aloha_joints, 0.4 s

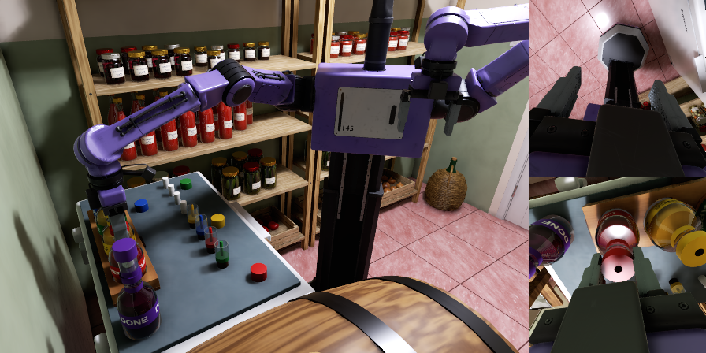R joints 113 19 -39 47 55 -85 28, 566 -578 1032, 0 0 -100, -75 -66 0, 40. L joints 155 39 65 122 -7 -103 101, 321 103 1239, 0 0 -100, 0 -100 0, 94. Torso joints 824. Base. Camera 1154 -123 1522, -87 -16 -47, -18 98 0
[2.708, 0.685, 1.130, 2.132, -0.120, -1.791, 1.762, 1.00, 1.979, 0.340, -0.686, 0.817, 0.958, -1.475, 0.495, 0.42, 0.824, 0.000, 0.000, 0.000]

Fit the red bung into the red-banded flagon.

[2.698, 0.669, 1.130, 2.116, -0.122, -1.790, 1.758, 1.00, 1.906, 0.365, -0.658, 0.763, 0.960, -1.450, 0.495, 0.21, 0.824, 0.000, 0.000, 0.000]
